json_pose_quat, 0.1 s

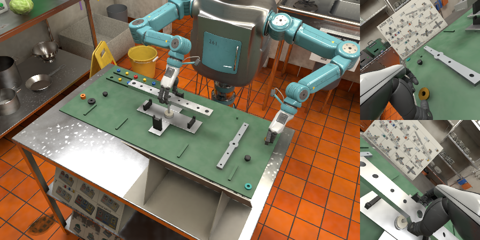R 547 -51 130, -2 -2 -100, 100 -4 -2, 47, tips 15 15 124, 21 76 125, 4 78 125. L 467 380 31, 0 -12 -99, -100 0 0, 29, tips 16 -16 107, 16 -77 108, 6 -44 74. Base. Camera 1410 473 978, -63 -34 -70, -49 87 1
{"right": {"position": [0.547, -0.051, 0.130], "rotation": [0.001, -0.722, -0.692, 0.015], "gripper": 0.047, "thumb": [0.015, 0.015, 0.124], "index": [0.021, 0.076, 0.125], "middle": [0.004, 0.078, 0.125]}, "left": {"position": [0.467, 0.380, 0.031], "rotation": [0.045, 0.705, -0.707, 0.043], "gripper": 0.029, "thumb": [0.016, -0.016, 0.107], "index": [0.016, -0.077, 0.108], "middle": [0.006, -0.044, 0.074]}, "base": [0.000, 0.000, 0.000]}

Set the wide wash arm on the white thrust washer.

{"right": {"position": [0.547, -0.051, 0.109], "rotation": [0.002, -0.721, -0.693, 0.014], "gripper": 0.032, "thumb": [0.017, 0.041, 0.119], "index": [0.020, 0.059, 0.121], "middle": [0.005, 0.067, 0.122]}, "left": {"position": [0.466, 0.380, 0.031], "thumb": [0.016, -0.017, 0.107]}}
